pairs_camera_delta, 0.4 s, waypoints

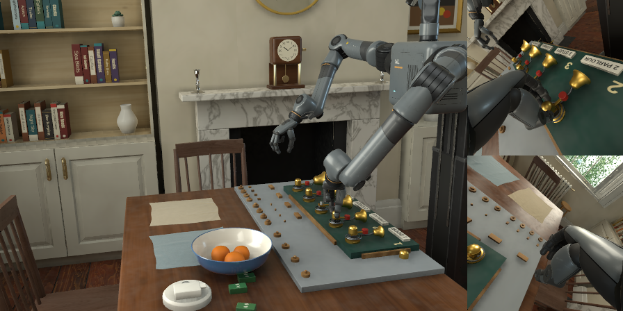R 218 -25 2033, 4 97 24, -98 9 -18, 31, tips 17 23 123, 26 71 125, 6 71 124, -13 40 67. L 342 187 1553, 2 97 24, -5 24 -97, 17, tips 16 -30 123, 25 -64 125, 6 -63 124, -13 -42 57. Base. Camera 654, -3 -97 -24

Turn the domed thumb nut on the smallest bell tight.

R: position x=+1 y=+0 z=+0 grip=-1 thumb thumb_x=+0 thumb_y=+0 thumb_z=+0 index index_x=+0 index_y=+0 index_z=+0 ring ring_x=+0 ring_y=+0 ring_z=+0 | L: position x=+1 y=-1 z=+1 rotation rx=+1.5 ry=+50.6 rz=+12.0 grip=-15 thumb thumb_x=+4 thumb_y=-24 thumb_z=-9 index index_x=-1 index_y=+14 index_z=-5 middle middle_x=+0 middle_y=+11 middle_z=-5 ring ring_x=+0 ring_y=+0 ring_z=+0 | base forward=+0 left=+0 turn_left=+0.0
